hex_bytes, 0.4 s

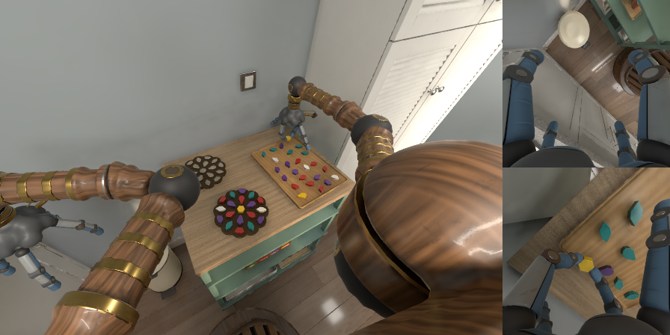R 207 661 869, 0 100 0, -81 0 -59, 26, tips 0 -23 179, 141 0 162, 0 23 179, -141 0 162. L -582 589 224, 0 100 0, 85 0 53, 195, tips 0 110 179, 110 0 179, 0 -110 179, -110 0 179. Base. Head -32 46. Camera 708, 0 72 69, 100 0 0

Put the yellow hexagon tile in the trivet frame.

777B097618047FB85DE37800800800800800800800800800800800800800800800800800800000800800800800800800800800800800800800800800800800800
